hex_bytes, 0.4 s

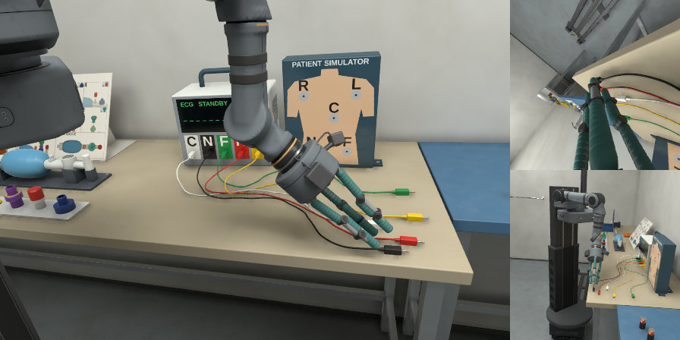R 185 385 516, 70 69 -17, -68 72 16, 26. Base. Camera 432, -4 43 90, 100 8 0

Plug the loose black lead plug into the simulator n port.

7E682491E80E7EA808CB2800800800
